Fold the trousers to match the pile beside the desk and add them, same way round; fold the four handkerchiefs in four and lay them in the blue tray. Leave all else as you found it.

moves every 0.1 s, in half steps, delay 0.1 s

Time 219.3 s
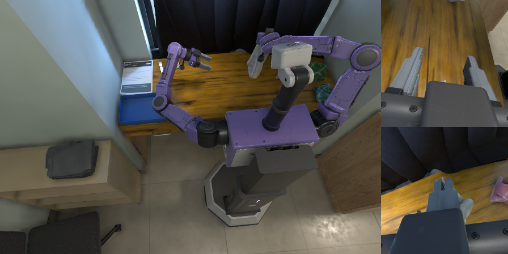C562 R591696485515550585598500482002e654650398 L525740483588547496495500400060e461727404

L581434542
L581436542500496500500
L581436542e564470549
L581436542
L576440538500496500500
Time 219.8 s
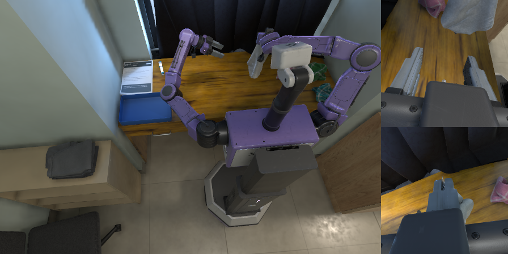C562 R591696485515550585598500482002e654650398 L544724493588548497497500400060e476719417

L554456526
hold
L507492504
hold
hold
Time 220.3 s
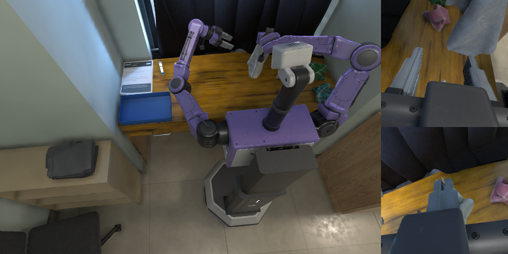C562 R591696485515550585598500482002e654650398 L552717498588548499499499400060e482715421

hold
hold
hold
hold
hold
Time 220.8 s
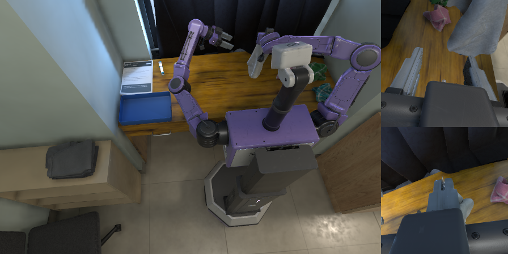C562 R591696485515550585598500482002e654650398 L552717498588548499499500400060e482715421

hold
hold
hold
hold
hold
